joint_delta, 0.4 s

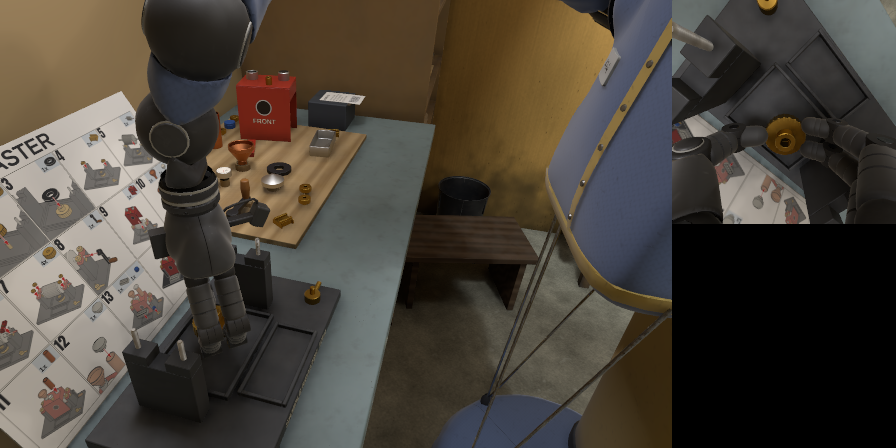R joints 112 -9 -115 94 -59 20 66, 638 277 859, -2 1 -100, -60 80 2, 37, tips 0 -30 158, 15 29 160, -15 30 160. Torso joints 607. Camera 420 673 1293, 13 -83 -55, -98 -18 3

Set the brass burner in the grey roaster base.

R497500499501501495501485t500506498i500496499m500494498
